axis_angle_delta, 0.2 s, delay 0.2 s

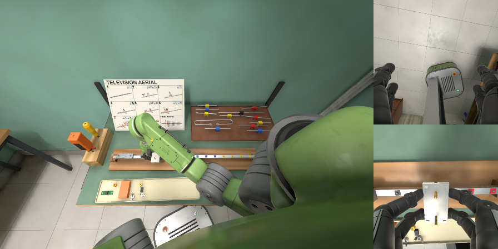R 420 -13 83, -1 0 -100, -41 -91 1, 34, tips 19 -24 146, 18 26 146, -18 25 146, -18 -25 146. L 20 541 134, 0 0 -100, 96 -28 0, 126, tips 18 74 147, 18 -74 147, -18 -74 147, -18 74 147. Base. Head -25 55. Camera 98 -28 753, 52 -24 -82, -42 -91 0

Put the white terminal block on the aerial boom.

right position: 0.9 -0.1 -0.8; rotation: 0.07 -0.67 0.74 0.9; gripper: 2.0; thumb: 0.0 1.4 -0.5; index: 0.0 -2.1 -0.7; middle: 0.0 -2.1 -0.7; ring: 0.0 2.1 -0.7
left position: -0.1 0.0 0.0
base: 0.0 0.0 0.0
